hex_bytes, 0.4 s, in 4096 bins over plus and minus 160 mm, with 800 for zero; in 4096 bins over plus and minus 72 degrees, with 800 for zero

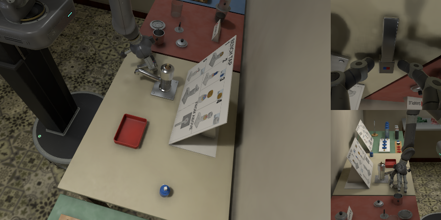R 0 759 767, 43 89 15, -24 -4 97, 43, tips 0 -34 175, 30 118 162, 0 33 178, -30 118 162. Camera 786, 7 84 54, 100 -8 0

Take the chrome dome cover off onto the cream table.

7C6806790800800800B6480080080080081C7E380080080080081C7E3
